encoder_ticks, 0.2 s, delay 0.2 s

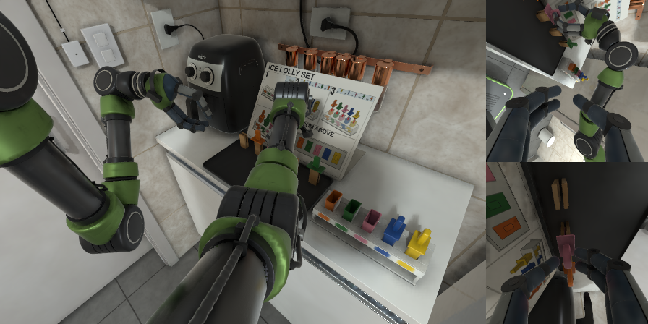R joints -41 48 52 -1 -54 -142, 617 313 1031, -10 41 -91, -98 -22 1, 21, tips 0 -20 145, 12 19 147, -12 19 147. L joints 58 -1 136 104 -99 140, 384 309 1203, 51 -62 -60, 43 -43 80, 17, tips 0 18 145, 12 -17 147, -12 -17 147. Torso joints 698. Base. Camera 218 -169 1489, 36 66 -66, 83 -54 -9
1582,2591,2636,2037,1438,430,21,0,-20,145,12,19,147,-12,19,147,2710,2039,3600,3232,917,3638,17,0,18,145,12,-17,147,-12,-17,147,698,0,0,2048

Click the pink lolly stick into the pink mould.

1579,2594,2618,2032,1455,435,19,0,-18,145,12,17,147,-12,16,147,2709,2039,3600,3232,917,3638,17,0,18,145,12,-16,147,-12,-17,147,698,0,0,2048
